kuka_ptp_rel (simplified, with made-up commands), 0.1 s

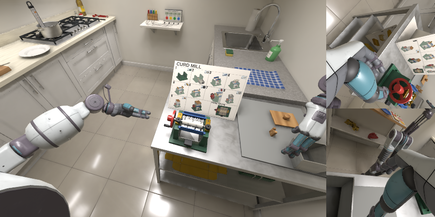R joints 95 75 -103 96 118 -97 -128, 464 -492 1029, 0 2 -100, -84 55 1, 119, tips 22 -13 152, 34 130 154, 9 131 154. L joints 17 56 -26 109 104 -53 80, 534 179 995, -11 -99 -1, -50 5 86, 38, tips 21 -29 153, 34 -87 155, 9 -87 155. Torso joints 567. Base. Camera 106 13 1545, 66 11 -75, 16 -99 0

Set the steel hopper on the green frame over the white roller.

R: PTP_REL {A1 -0.19, A2 0.12, A3 -0.06, A4 -1.20, A5 -2.25, A6 -2.02, A7 -4.96}
L: GRIP(37.9)
